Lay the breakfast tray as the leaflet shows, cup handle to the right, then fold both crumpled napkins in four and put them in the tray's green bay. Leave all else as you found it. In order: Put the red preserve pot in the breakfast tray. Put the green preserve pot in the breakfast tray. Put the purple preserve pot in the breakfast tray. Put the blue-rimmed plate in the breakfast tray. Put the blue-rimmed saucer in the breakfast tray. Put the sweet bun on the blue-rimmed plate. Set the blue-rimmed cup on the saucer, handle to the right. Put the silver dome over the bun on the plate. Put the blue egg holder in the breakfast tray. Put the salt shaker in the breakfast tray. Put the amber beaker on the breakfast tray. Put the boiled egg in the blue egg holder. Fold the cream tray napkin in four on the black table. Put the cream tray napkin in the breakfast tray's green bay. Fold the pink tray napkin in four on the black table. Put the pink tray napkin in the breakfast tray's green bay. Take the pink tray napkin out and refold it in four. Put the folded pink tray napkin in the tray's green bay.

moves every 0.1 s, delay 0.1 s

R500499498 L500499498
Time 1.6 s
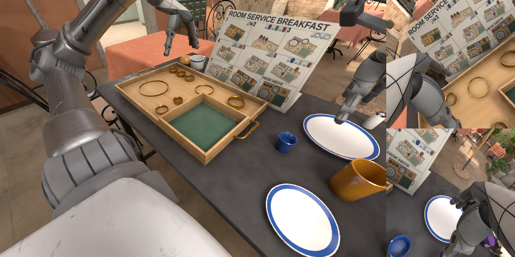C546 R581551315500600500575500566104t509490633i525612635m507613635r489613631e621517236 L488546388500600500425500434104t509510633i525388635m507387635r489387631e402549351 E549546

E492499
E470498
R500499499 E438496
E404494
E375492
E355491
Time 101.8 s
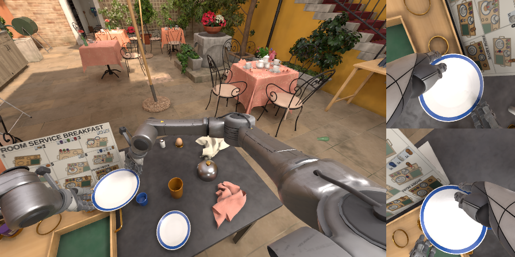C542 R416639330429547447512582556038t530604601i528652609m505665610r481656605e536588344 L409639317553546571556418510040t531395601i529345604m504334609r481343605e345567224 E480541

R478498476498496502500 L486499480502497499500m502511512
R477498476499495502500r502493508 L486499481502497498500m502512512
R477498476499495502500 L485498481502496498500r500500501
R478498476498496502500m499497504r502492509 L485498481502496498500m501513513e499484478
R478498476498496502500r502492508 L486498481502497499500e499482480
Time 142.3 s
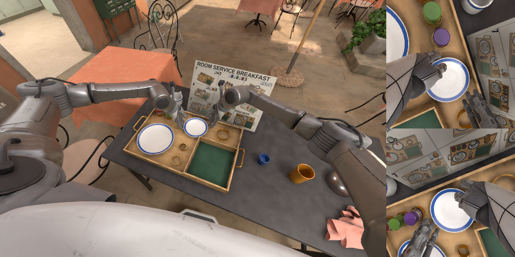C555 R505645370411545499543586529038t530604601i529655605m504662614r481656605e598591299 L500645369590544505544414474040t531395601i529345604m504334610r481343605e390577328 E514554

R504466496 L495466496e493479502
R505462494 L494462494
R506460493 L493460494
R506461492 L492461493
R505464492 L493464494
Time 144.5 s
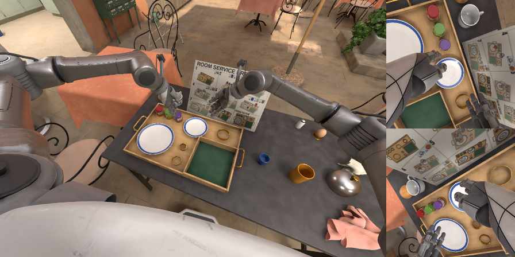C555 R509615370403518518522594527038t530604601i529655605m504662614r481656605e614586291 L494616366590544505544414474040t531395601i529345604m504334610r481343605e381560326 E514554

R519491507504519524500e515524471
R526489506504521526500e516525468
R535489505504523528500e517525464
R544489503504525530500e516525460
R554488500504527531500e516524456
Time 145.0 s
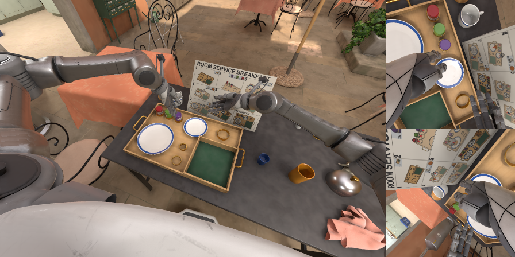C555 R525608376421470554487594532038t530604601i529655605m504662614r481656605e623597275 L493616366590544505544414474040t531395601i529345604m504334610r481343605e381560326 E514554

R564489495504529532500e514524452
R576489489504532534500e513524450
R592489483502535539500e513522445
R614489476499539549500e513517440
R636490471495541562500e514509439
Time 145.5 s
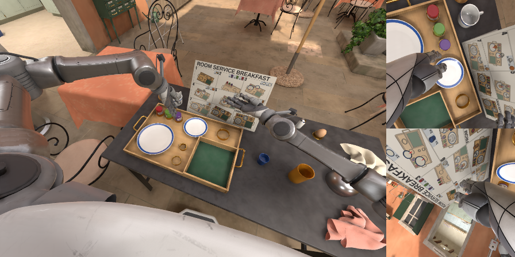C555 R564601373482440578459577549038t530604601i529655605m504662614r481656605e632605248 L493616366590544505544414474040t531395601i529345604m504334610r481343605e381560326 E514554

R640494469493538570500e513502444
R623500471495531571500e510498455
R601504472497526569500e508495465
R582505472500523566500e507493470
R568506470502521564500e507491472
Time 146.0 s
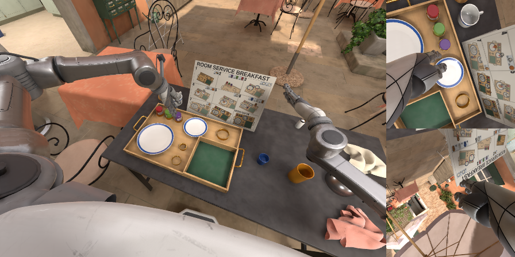C555 R629603358575492565436514575038t530604601i529655605m504662614r481656605e638602225 L493617366590544505544414474040t531395601i529345604m504334610r481343605e381560326 E514554

R557506467504521560500e507489473
R548506462504522557500e507487473
R542506458504524554500e507484471
R536506454503525549500e507481470
R531506451501526544500e506479470
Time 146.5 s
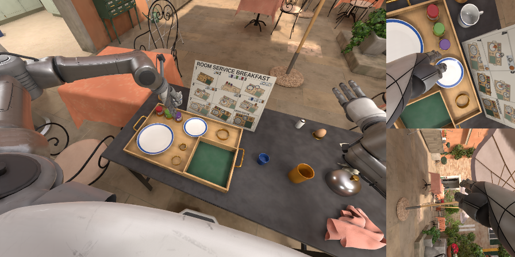C555 R655610339564567539484462591038t530604601i529655605m504662614r481656605e642594208 L493617366590544505544414474040t531395601i529345604m504334610r481343605e381560326 E514554

R526506448499528539500e506476471
R521504447497528534500e505473472
R515503448495527529500e505472475
R509502451494525524500e504472478
R504501455493523520500e504473483
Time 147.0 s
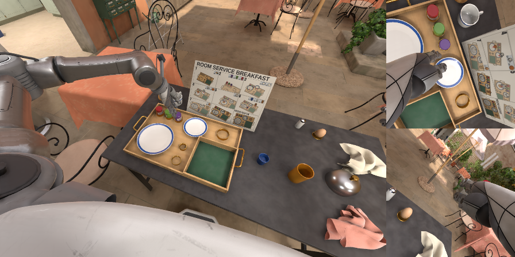C555 R665614312524596515548475584038t530604601i529655605m504662614r481656605e644581193 L493617366590544505544414474040t531395601i529345604m504334610r481343605e381560327 E514554

R501499462493520516500e503475486
R499498469494516512500e503477491
R497497475495513509500e503479495
R497498481495510507500e503484497
R497498488497506504500e502490500
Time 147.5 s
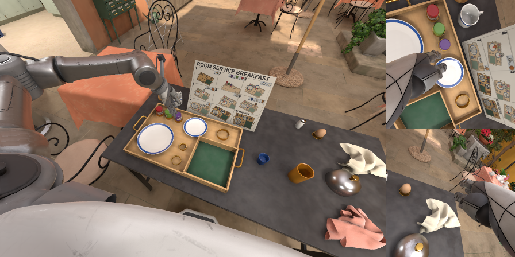C555 R665615295503600502575497566038t530604601i529655605m504662614r481656605e644571187 L493616367590544505544414474040t531395601i529345604m504334610r481343605e381560327 E514554

Re501496501
hold
R499498499499500500500
hold
hold
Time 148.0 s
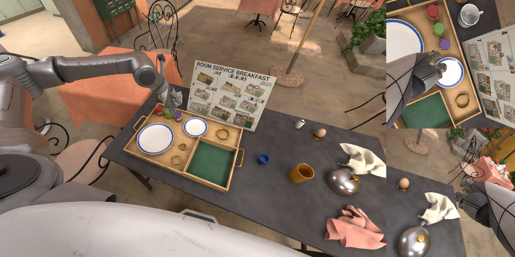C555 R664614293500600500577500564038t530604601i529655605m504662614r481656605e645569187 L493617367589544505544414474040t531395601i529345604m504334610r481343605e381560327 E514554

R499499499t499497504i500498503m501503497
Rt494475522i499488513m501495504r500489510
Rt487438535i498475522m502477515r503442525
Rt482404529i497465525m502459520r507399501
Rt485414513i498475516m501459514r508403458
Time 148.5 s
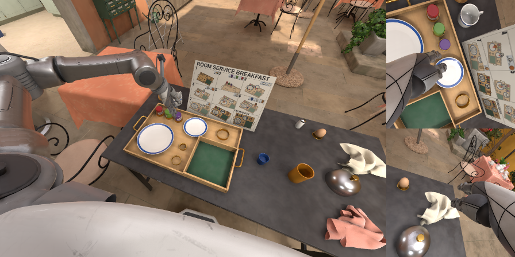C555 R664614293500600500577500564060t522567629i527638621m506648627r483621627e645569187 L493617367589544505544414474040t531395601i529345604m504334610r481343605e381560327 E514554

Ri499481509m501474505r505445446
Rt496472495m500488501
Ri500495502r501499491
Rr500500495
L500499499500500499500
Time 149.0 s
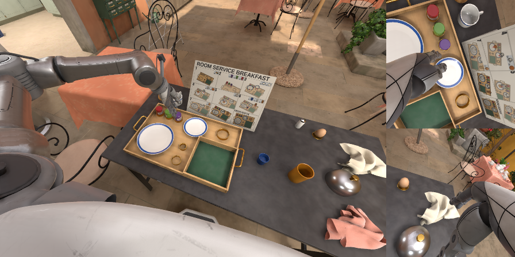C555 R664614293500600500577500564104t509491633i526611635m507613635r490543575e645569187 L493617367589544505544414474040t531395601i529345604m504334610r481343605e381560327 E514554

L504496500498497496500
Rr500500499 L512492501493493490500e505504503
L521486503488488484500e505504504
L528480507484483478500e507507505
L531474513478478472500e507512504
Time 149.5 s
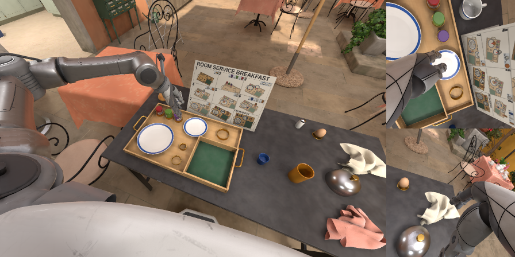C555 R664614293500600500577500564104t509490633i526612635m507613635r489543572e645569187 L500612368595530512531406490040t531395601i529345604m504334610r481343605e383562328 E514554

L532468522472472466500e511517505
L529463533467467461500e511520504
L521462545462462458500e513523504
L510466559456458454500e514524504
L496474570451455451500
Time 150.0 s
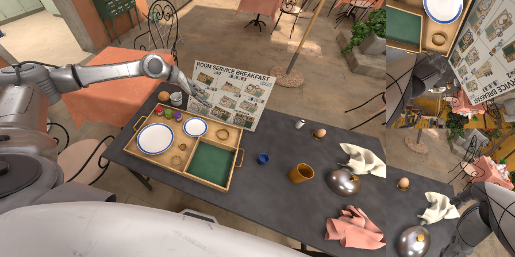C555 R664615293500600500577500564104t509490633i526612635m507613635r489543572e645569187 L515592391574491566450427546040t531395601i529345604m504334610r481343605e389570331 E514554

L480489578448452450500
L464505581447449449500
L450520578449448449500
L438528571454448451500e517528499
L431532560459448456500e517524500
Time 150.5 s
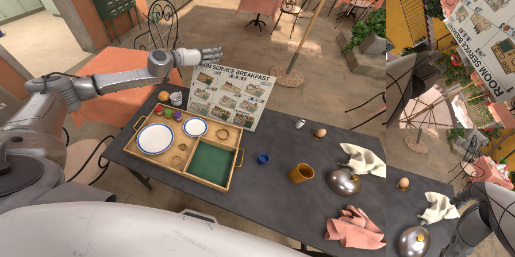C555 R664614293500600500577500564104t509490633i526612635m507613635r489543572e644569186 L493597432504538592405529492040t531395601i529345604m504334610r481343605e397581332 E514554

L428532547464450461500e515516501
L430533532467453467500e514510503
L437535517469457471500e512507503
L448538503470461475500
L459538493472466479500
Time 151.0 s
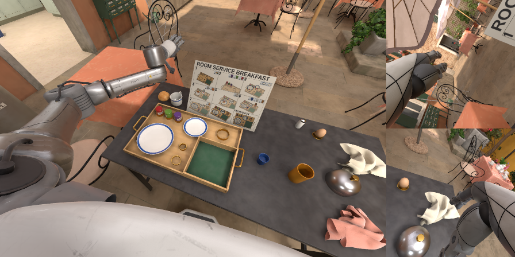C555 R664614293500600500577500564104t509490633i526612635m507613635r489543572e645569186 L460618445485588544469538413040t531395601i529345604m504334610r481343605e402586333 E514554

L469536486474471483500
L478531483478476486500
L485524482481481489500e507500503
L491517485485486492500
L494509489490491495500
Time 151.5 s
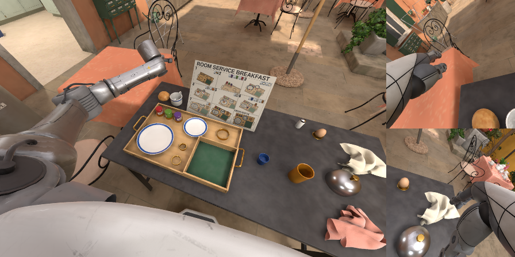C555 R664614293500600500577500564104t509490633i526612635m507613635r489543572e645569186 L450633437498600504513504401040t531395601i529345604m504334610r481343605e405588333 E514554

L497504494
L498501497499499500500
hold
L499499499
hold
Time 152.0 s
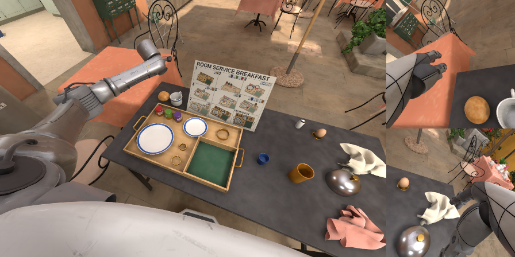C555 R664614293500600500577500564104t509490633i526612635m507613635r489543572e645569186 L450634435500600500516500401040t531395601i529345604m504334610r481343605e406588333 E514554

hold
hold
L498499500
L497499500
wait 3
Lt499503503i500502502m500501501
Lt494523520i499511512m501508508r500510509
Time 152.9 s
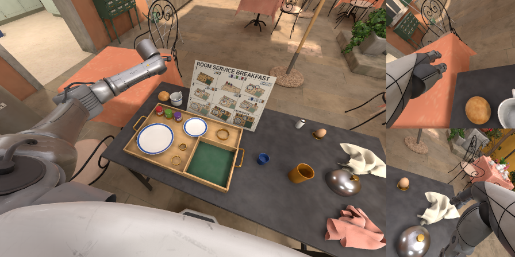C555 R664614293500600500577500564104t509490633i526612635m507613635r489543572e645569186 L449634435500600500516500401040t530396602i529346606m504335610r481343605e406588334 E514554

Lt487559535i498521520m502524518r502548525
Lt482594531i497536526m502538522r506596507
Lt484593514i498528518m502535516r508600460
Lm501526508r506564447
Li500510504m500516503
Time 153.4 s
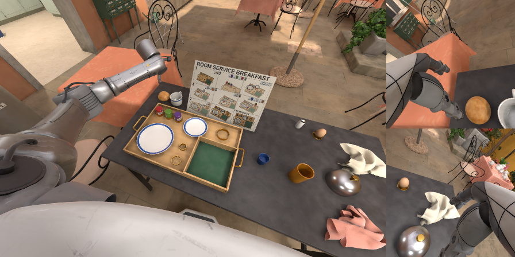C555 R664614293500600500577500564104t509490633i526612635m507613635r489543572e645569186 L449634435500600500516500401104t510500636i526382633m507377634r489456586e406588334 E514554

Lt499510497m500510501r501502490
Lr500500494
R499501499 L499502499r500499495
R499508499e501509502 L499508499r500499496e503508502
R499516499e501518502 L499517499e503517502
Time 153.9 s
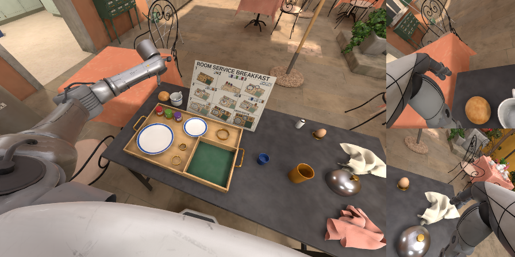C555 R664615293500600500577500564104t509490633i526612635m507613635r489543572e645570186 L449635435500600500516500401104t509510633i526388635m507387635r489457572e406588334 E514554

R499523499e500525502 L499524499e503523501
R499524500e500524502 L499525499e503523501
R499523499e500522502 L499523499e503522501
R499520499e501521502 L499520499e503521501
R499515499e501518502 L499516499e502519502
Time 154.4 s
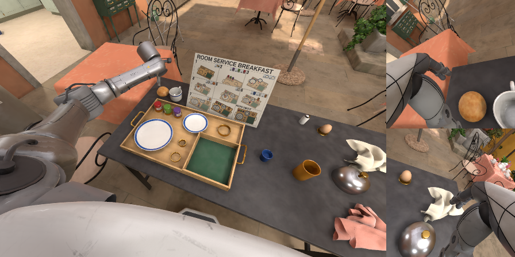C555 R665616293500600500577500564104t509490633i526612635m507613635r489543572e644570186 L449636435500600500516500401104t509510633i526388635m507387635r489457572e406587333 E514554

R499509499e502513502 L499509499e501514502
L499502499
hold
hold
hold
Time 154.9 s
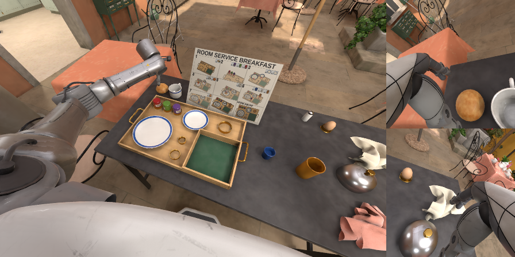C555 R665614293500600500577500564104t509490633i526612635m507613635r489543572e645570186 L449634435500600500516500401104t509510633i526388635m507387635r489457572e406588334 E514554

L500503500t500497501i500502501m500501500
L500506500i500504501m500504500
L500509501t500492502m500503500r500500499
L499513502t500498500i500499499m500501500
L499517503t500499500i500496499m500501500
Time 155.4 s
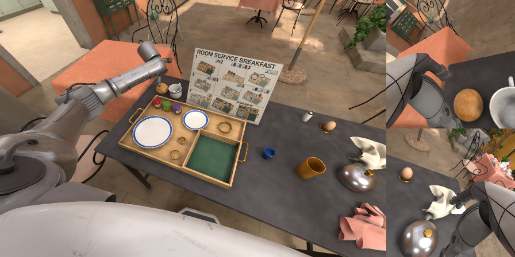C555 R665614293500600500577500564104t509490633i526612635m507613635r489543572e645570186 L449639436500600500516500401096t510504634i526395637m507390635r489457571e407589334 E514554

L500520503t500494501i500497499m500505500r500500499
L500521502t500502500i500495499m500501500r500500501
L500522501t500501500i500498499m500501500r500500501
L500522500t499504499i500500499m500498500
L499521499i500501500
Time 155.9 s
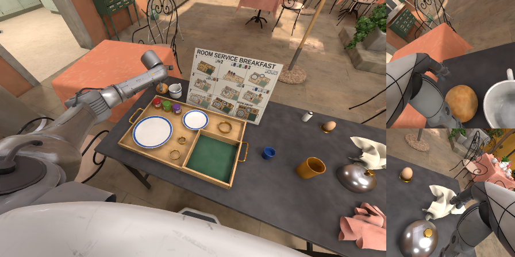C555 R665615293500600500577500564104t509490633i526612635m507613635r489543572e645570186 L450649438500600500516500401098t509505634i526391635m507392635r489457572e412593333 E514554

L499518499
L499516499
L498511499
L499508499
hold
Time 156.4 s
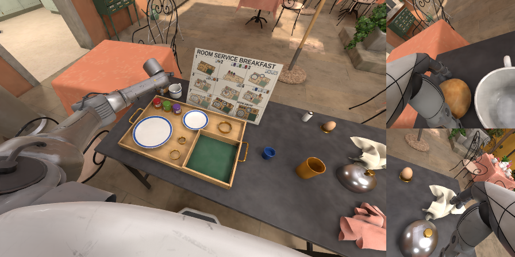C555 R665615293500600500577500564104t509490633i526612635m507613635r489543572e645570186 L450657438500600500516500401099t509506634i526391636m507391635r489457572e414597332 E514554

hold
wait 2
Lt500497500i500503500m500504500
Lt501496500i500505500m500505500
Lm500505500
Lt501496500i500504500m500505500
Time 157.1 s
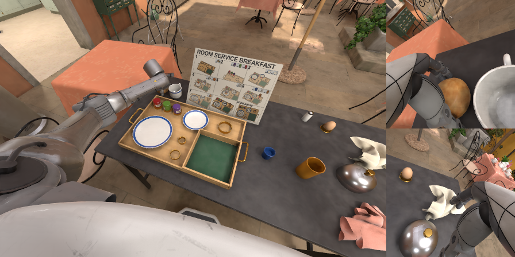C555 R665615293500600500577500564104t509490633i526612635m507613635r489543572e645570186 L450657438500600500516500401090t510502634i525396636m507396635r489457572e414597332 E514554

Lt501496500i500504500m500505500
Lt501496500i500504500m500505500
Lt501496500i500504500m500505500
Lt501496500i500504500m500505500
Lt501496500i500504500m500505500
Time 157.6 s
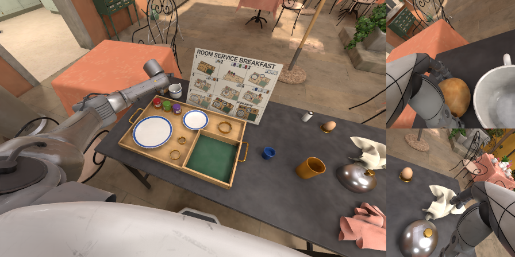C555 R665615293500600500577500564104t509490633i526612635m507613635r489543572e645570186 L450657438500600500516500401078t511496634i525402636m507403635r489457572e414597332 E514554

Lt501496500i500504500m500505500
Lt500501500i500504500m500499500
Li500504500m500499500
Li500504500
Lt500493500i500501500m500503500r500500499
Lt501487500i500502500m500506499r500500497
Lt501482500i500504500m500508499
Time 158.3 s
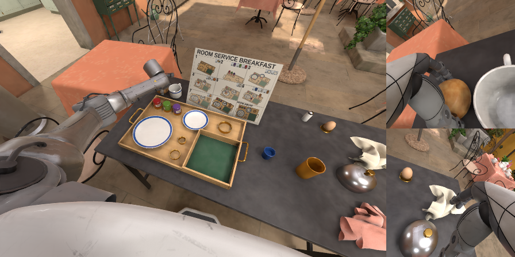C555 R665615293500600500577500564104t509490633i526612635m507613635r489543572e645570186 L450657438500600500516500401073t511494634i526406636m507405635r489457571e414597332 E514554

Lt501485500i499506500r500500497
Lt500485500i499509500m500509500r500500497
Lt500486499m500509499r500500497
Lt500487499m500509499r500500497
Lt500486499r500500497
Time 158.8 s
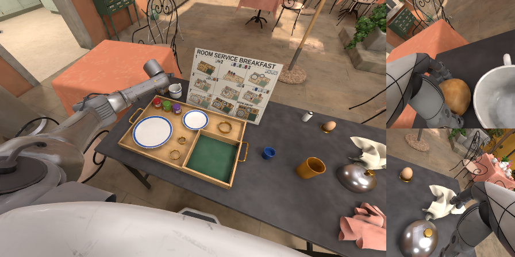C555 R665615293500600500577500564104t509490633i526612635m507613635r489543572e645570186 L450657438500600500516500401067t512491634i525408636m507407635r489457565e414597332 E514554

L499497499t500487499r500499497
L499493499t500487499r500499497
L499486499t499487499
L499479498t499488499r500499498e495490505
L499471498499500499500t500485499i500509499m500509499e493486505
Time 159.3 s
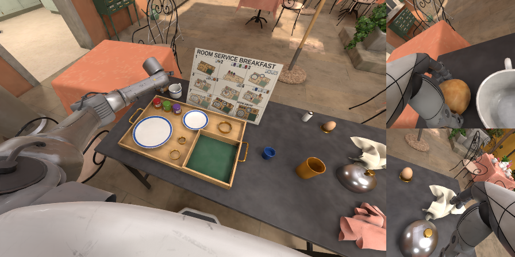C555 R665615293500600500577500564104t509490633i526612635m507613635r489543572e645570186 L450652437500600500516500401064t512489634i525409636m507408635r489455562e412595333 E514554

L499464498t499485499m500509499r500499499e492484505
L500462493t499485499r500498499e489486503
L499465485500501500500t499485499e482489498
L498475477500506500500t499485499i500506500
L498485471499512500500t499485499
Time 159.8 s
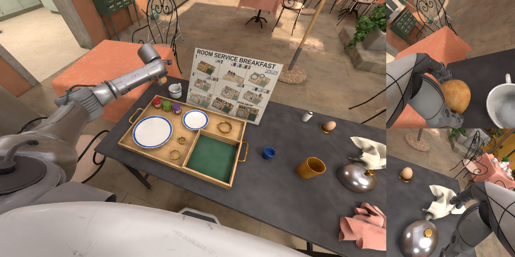C555 R664615293500600500577500564104t509490633i526612635m507613635r489543572e644570186 L450636432500600500513500401062t512488634i526412635m507410635r489453560e403589332 E514554

L498493466499515500500t499486499
L498498461499516500500t499486499
L498500458499516499500t499487499
L498500456499517499500t498487499
L498500456499517499500t498487499e468492478
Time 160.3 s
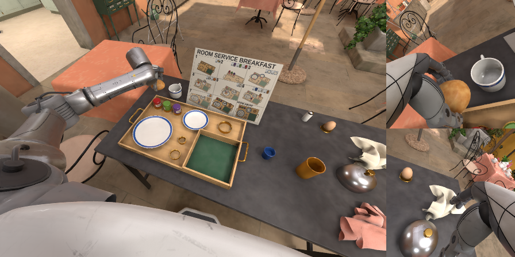C555 R665614293500600500577500564104t509490633i526612635m507613635r489543572e645570187 L449634411500600501483500402061t512488634i526412635m507411635r489453560e386588321 E514554

L499501456499516500500t498487499e471490479
L499500456499516500500t498487499
R499499499 L499500456499516499500t498487498
L498500456499516499500t498487498
L498500457499516499500t498487498
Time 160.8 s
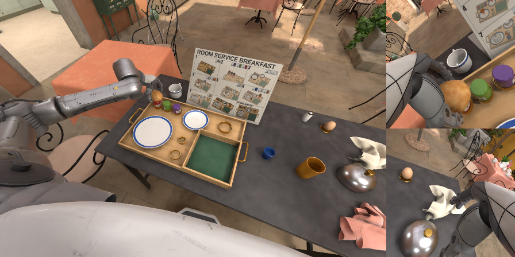C555 R665615293500600500577500564104t509490633i526612635m507613635r489543572e645570187 L449634389500600501456500410060t512487634i526412635m507411635r489453560e371583309 E514554

L498500457499516500500t498487499
L499500456499516500500t498487499
L499500456498516500500t497487499
L498500456498516499500t497487499
L498502460499516499500t497487499
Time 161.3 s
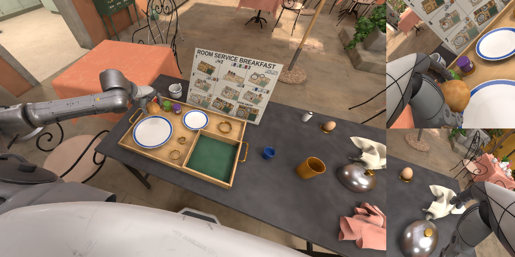C555 R665615293500600500577500564104t509490633i526612635m507613635r489543572e645570187 L449634369499600500435500424060t512487634i526412635m507411635r489453560e360574298 E514554

L498504465499516499500t497487499
L499511471499513500500t497487499
L499521475t497487499
L499528480t497487499
L499527487t497487498
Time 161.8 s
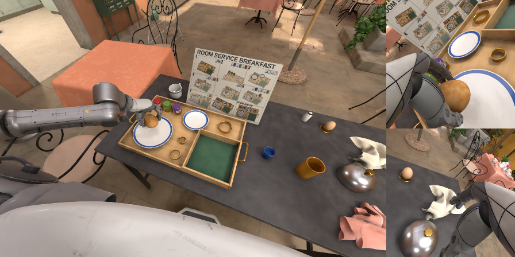C555 R665615293500600500577500564104t509490633i526612635m507613635r489543572e645570187 L448644355499600499423499436060t512487634i526412635m507411635r489453560e357573292 E514554

L499522493t497487498
L500516496t496487498
L499510498t496488499
L499504499t496488499
Lt496488499
